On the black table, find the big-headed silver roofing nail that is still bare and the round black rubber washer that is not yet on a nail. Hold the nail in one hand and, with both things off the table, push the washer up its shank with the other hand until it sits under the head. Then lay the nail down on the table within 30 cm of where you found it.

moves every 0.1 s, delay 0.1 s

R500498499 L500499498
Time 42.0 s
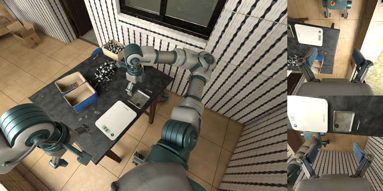C558 R492643352500600499552501585096e569608359 L448616272500600500447500415096e401575207

B499497500
B497491500
R502499499 L502498500 B495482500
B492472500
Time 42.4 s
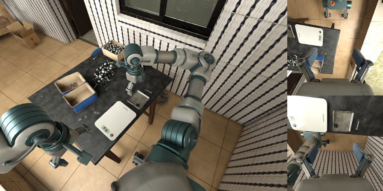C558 R493643353500600499552500585096e570608360 L449616272501600500447501415096e402575208

B490463500
B488456500
B486450501
B484444501
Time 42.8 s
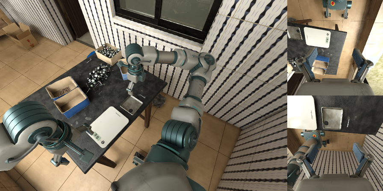C558 R493643354500600499552501585096e569609359 L449616273501600500447500415096e401575209

B482440500
B481438500
B481436500
B482436500
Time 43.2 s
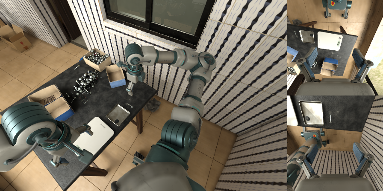C558 R492643353500600499552501585096e567608357 L448616272500600500447500415096e399575206

B482436500
B482438500
B483442500
B485448500
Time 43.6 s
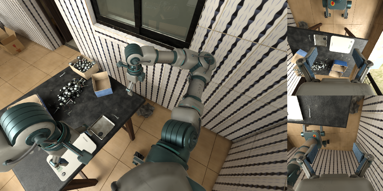C558 R492643352500600499552501585096e569608359 L448616272500600500447500415096e402575208

B487453500
B489460500
B491469500
B493477500
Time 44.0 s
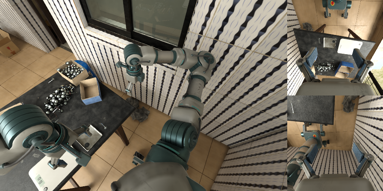C559 R491643351500600499552501585096e566607356 L447616270500600500447500415096e398575203

B496486500
hold
hold
hold
